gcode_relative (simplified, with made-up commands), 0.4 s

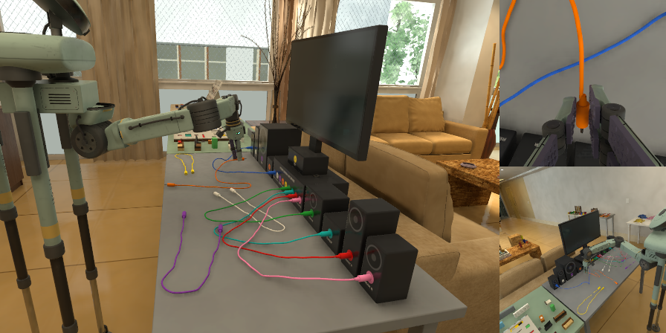R 749 259 89, 18 5 -98, -24 97 0, 13. Base. Camera 481 -1053 487, 23 92 -32, 97 -23 4

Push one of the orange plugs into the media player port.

G91 G1 X58.7 Y-29.6 Z-20.4 A0.0 B-0.2 C-11.0 S0.0
